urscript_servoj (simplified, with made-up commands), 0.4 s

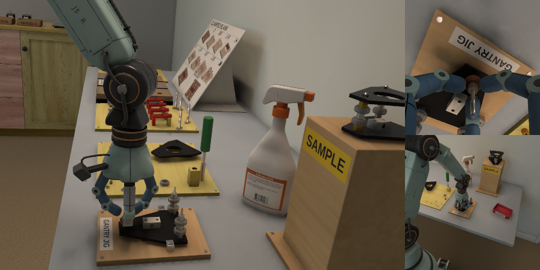R joints 26 18 115 8 37 -112, 367 -187 36, 0 0 -100, 17 99 0, 20, tips 0 -17 132, 16 9 133, -15 9 133. Torso joints 156. Base. Camera 204 -803 440, 41 84 -34, 91 -40 10
servoj([0.4491, 0.3145, 2.0147, 0.1389, 0.6397, -1.9537])
rq_move(220)
set_thumb([0.000, -0.017, 0.132])
set_index([0.016, 0.009, 0.133])
set_middle([-0.015, 0.009, 0.133])
set_torso([0.156])
set_base([0.000, 0.000, 0.0000])

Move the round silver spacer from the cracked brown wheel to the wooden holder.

servoj([0.4482, 0.3203, 2.0165, 0.1398, 0.6306, -1.9544])
rq_move(236)
set_thumb([0.000, -0.013, 0.132])
set_index([0.011, 0.006, 0.133])
set_middle([-0.011, 0.006, 0.133])
set_base([0.000, 0.000, -0.0001])
